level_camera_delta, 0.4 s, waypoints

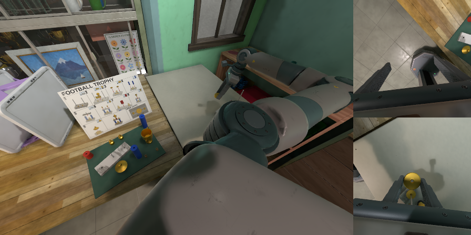R 280 497 619, -26 97 5, 23 1 97, 49. L -503 317 -172, 0 100 0, 23 0 97, 128. Base. Head -55 50. Camera 713, 0 76 65, 100 0 0

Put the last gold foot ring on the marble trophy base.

R677482573500515499490 L500500500 B500500500
